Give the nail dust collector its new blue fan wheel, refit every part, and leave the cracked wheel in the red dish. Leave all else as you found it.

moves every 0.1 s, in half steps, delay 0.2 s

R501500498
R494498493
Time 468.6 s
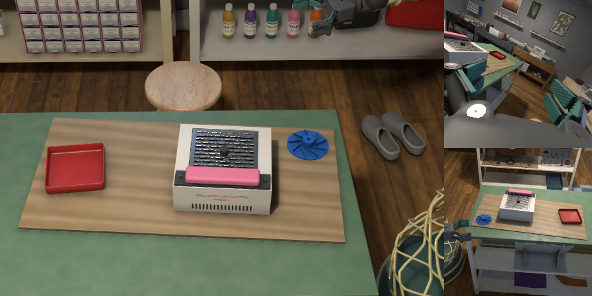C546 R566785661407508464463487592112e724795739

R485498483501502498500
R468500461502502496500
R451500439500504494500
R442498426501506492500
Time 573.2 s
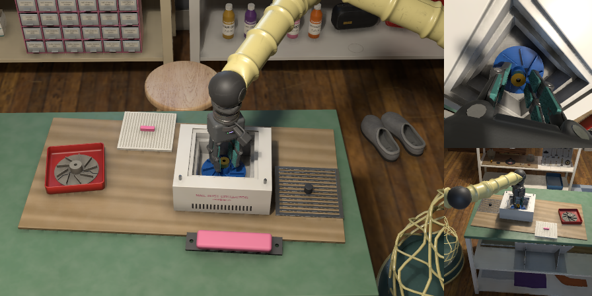C546 R510819550500600500417500444038e577745649

R500500500503398499500
R500500500501406498500
R500500500500440500500
R500500500500478500500
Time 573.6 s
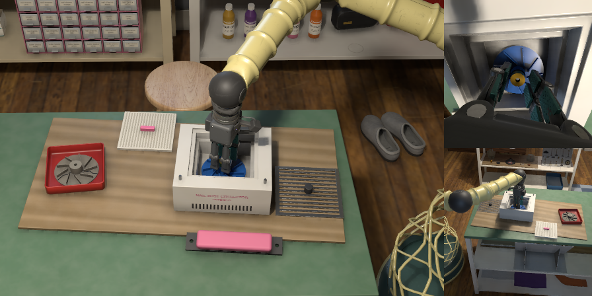C546 R511819550500600500480500402038e577749650

R501500498500496500500
R501500498500500500477
hold
hold
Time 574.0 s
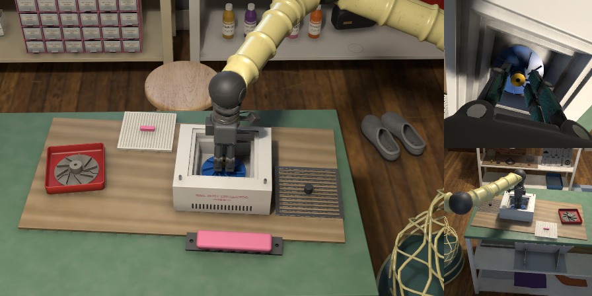C546 R511820550500600500499500400038e576750650

hold
R500498500500506500500
R500498500500538500500
R500498500499576502500
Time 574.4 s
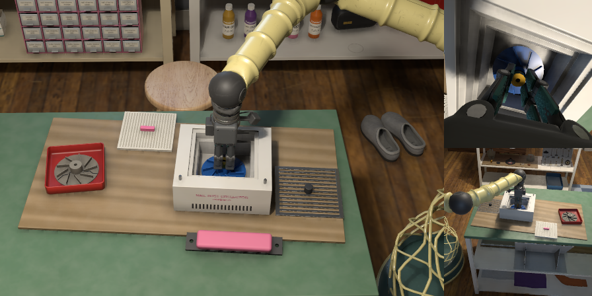C546 R511820550500600500498500400023e576750650

R500498500499596502500
R500500500497602501500
R500500500497604501500
R500500500499604502500
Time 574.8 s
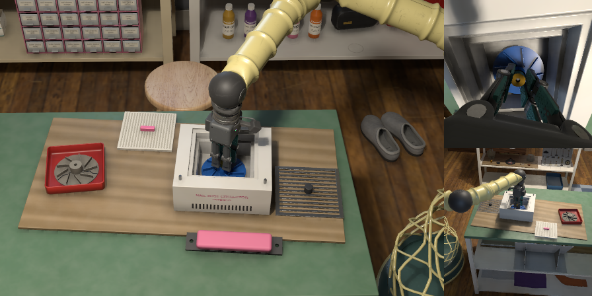C546 R511820550500600500443500418023e577745649

R500500500499604502500
R500500500498604504500
R500500500498604504500
R500500500498604504500
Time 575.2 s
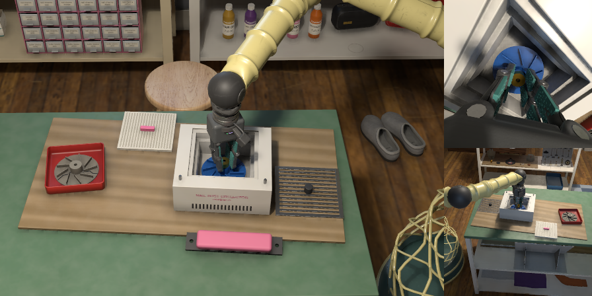C546 R511820550501600500400501493023e578740647

R500500500499602502500
R500500500499602502500
R500500500499602502500
R500500500499604502500
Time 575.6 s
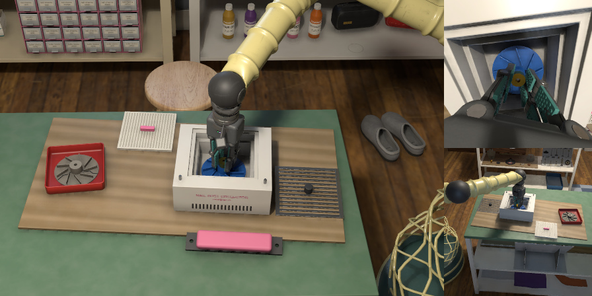C546 R511820550501600500426501567023e580734644

R500500500499604502500
R500500500499604502500
R502500501499604502500
R502500501499606502500
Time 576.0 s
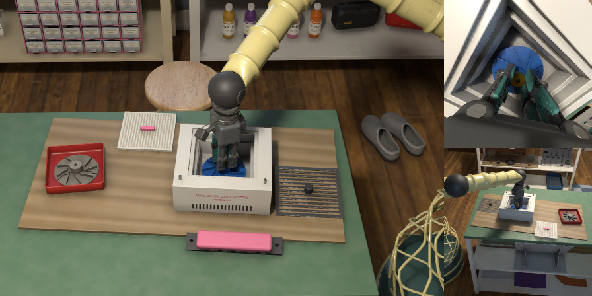C546 R511820550501600500496500600023e582727640

R502500501499606502500
R502500501499608502500
R502500501499610502500
R502500501499608502500
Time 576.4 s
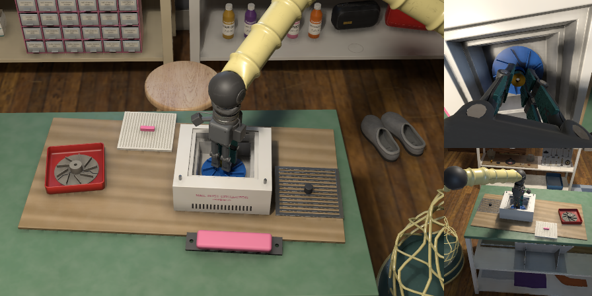C546 R510820550500600500563500578023e585719635

R502500501499600502500
R502500501499562502500
hold
R502500501502504501500
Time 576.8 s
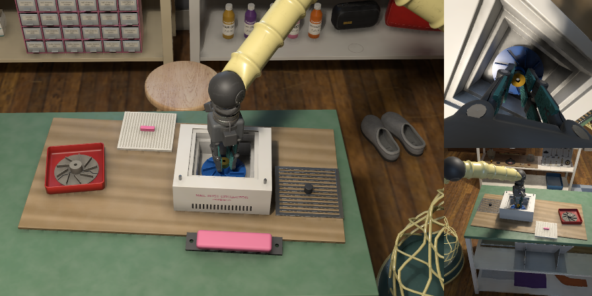C546 R510820550500600500599500513023e588712629

hold
hold
R502500501500498500515
hold
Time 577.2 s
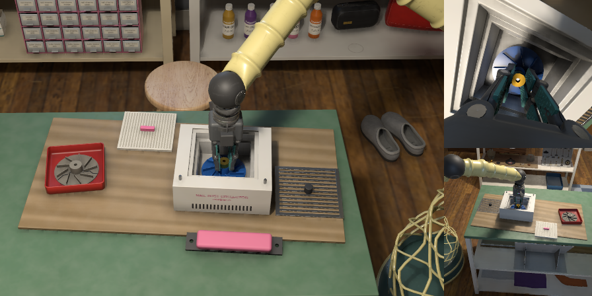C546 R510820550500600500600500508023e588712628

hold
hold
R501498498502492501500
R499500497502454501500
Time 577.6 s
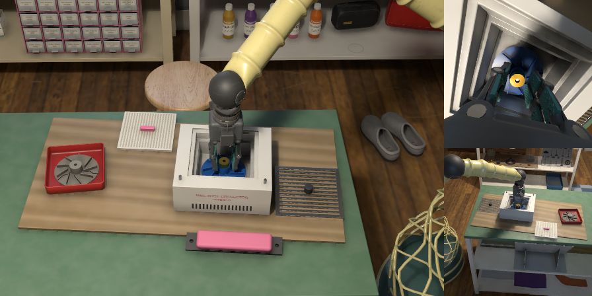C546 R511820550500600500600500509038e588712628

R499500497500412500500
R500500500501396498500
R500500500501394498500
R501500498500394500500
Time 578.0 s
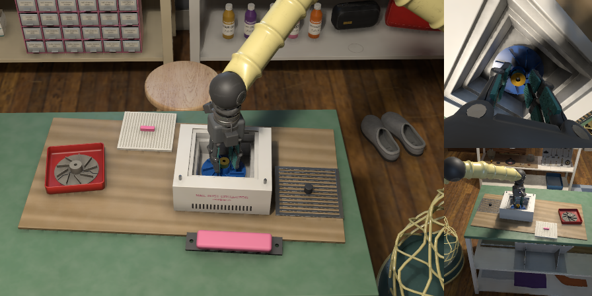C546 R510820550500600500586500551038e585718634

R499500502502394501500
R501500503503394499500
R500500500501394498500
R501500498501394498500
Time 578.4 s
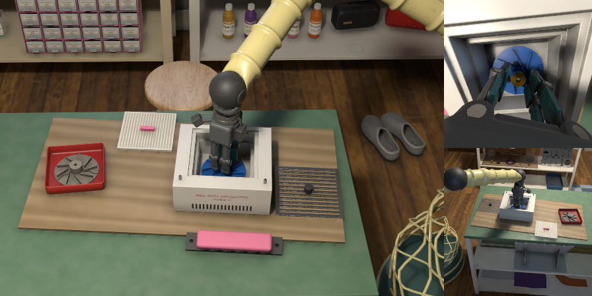C546 R511820550500600500511500599038e582726640

R500500500502396501500
R500500500502396501500
R501500498501396498500
R501502498501398498500
